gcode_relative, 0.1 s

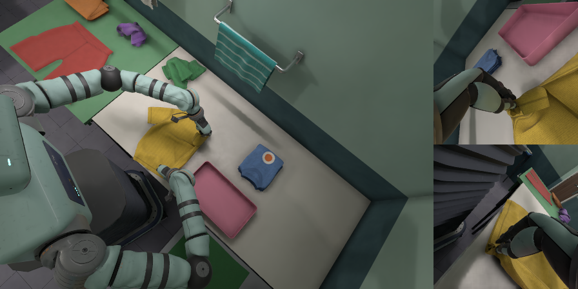R 348 -82 29, 0 0 -100, -27 96 0, 0, tips 11 33 105, 18 41 105, 3 41 105. L 573 -21 78, 1 0 -100, -32 95 0, 0, tips 13 -32 105, 19 -41 105, 3 -39 104. Base. Camera 352 -302 1037, 24 21 -95, 84 -54 10

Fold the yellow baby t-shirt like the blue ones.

T1 G91 G1 X-0.9 Y-1.1 Z0.1 A0.1 B0.0 C0.5 S0.0
T2 G91 G1 X-3.8 Y8.2 Z2.2 A-0.2 B0.2 C0.5 S0.0
